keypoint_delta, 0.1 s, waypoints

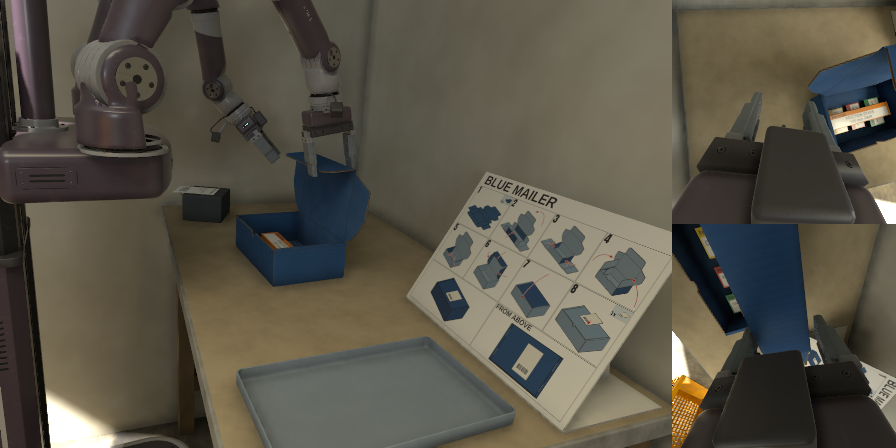R 6 196 1082, 17 98 9, 88 -19 43, 80. L -151 229 1360, 67 74 6, 9 0 -100, 60. Base. Camera 1235, 2 29 96, 100 -8 0

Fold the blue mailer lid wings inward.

R498484490506502509509495499 L500500499500499500500499500 B500500500
